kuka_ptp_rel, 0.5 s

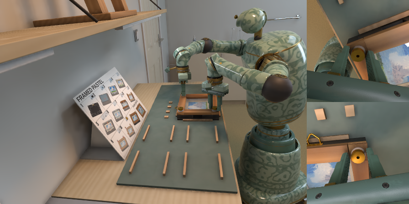R joints 117 -14 -96 57 -110 107 30, 532 126 71, 1 2 -100, 12 -99 -2, 33. L joints 127 81 -99 137 142 -118 -29, 371 323 71, -1 -1 -100, 82 -57 -1, 33. Torso joints 193. Base. Camera 434 1290 531, 21 -89 -40, -98 -19 -10

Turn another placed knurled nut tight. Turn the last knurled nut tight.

R: PTP_REL {A1 2.30, A2 -0.22, A3 -3.25, A4 0.12, A5 5.23, A6 -2.83, A7 -61.34}
L: PTP_REL {A1 9.80, A2 -0.54, A3 -9.84, A4 0.02, A5 -0.13, A6 1.76, A7 60.30}
SET_torso({t1 -1.7})
